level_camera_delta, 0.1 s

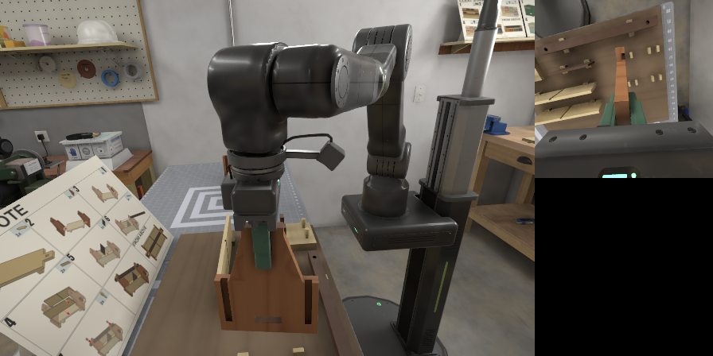R -16 241 312, 0 100 0, -8 0 -100, 15. Base. Camera 453, -2 38 93, 100 5 0

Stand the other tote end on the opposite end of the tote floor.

R499479523500519500485 B500500500
